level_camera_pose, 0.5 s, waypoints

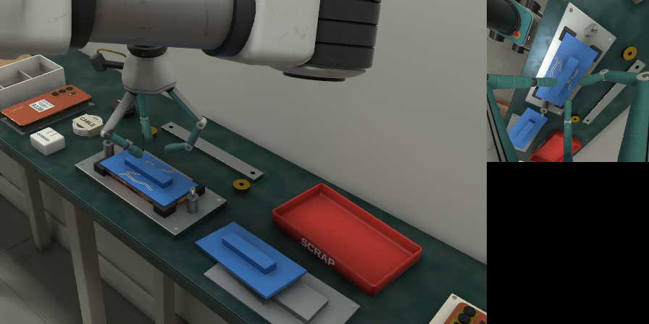R -121 568 784, 0 100 1, 66 -1 75, 44, tips 0 -28 167, 25 14 167, -24 14 167. Base. Camera 623, 3 58 81, 100 -6 0
R470642446500600501566499575044t500500500i500500500m500500500 B500500500

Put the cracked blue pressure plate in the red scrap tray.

R469652445500600500566500575044
